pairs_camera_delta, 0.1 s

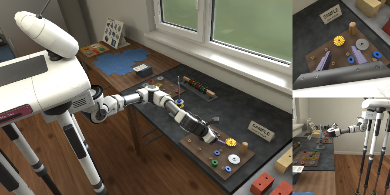R 360 203 1025, 77 40 50, 23 55 -80, 64. Base. Camera 902, -13 -80 -58

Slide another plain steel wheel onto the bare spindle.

position x=+33 y=+32 z=-31 rotation rx=+0.3 ry=+2.4 rz=+1.8 | base forward=+0 left=+0 turn_left=+0.0
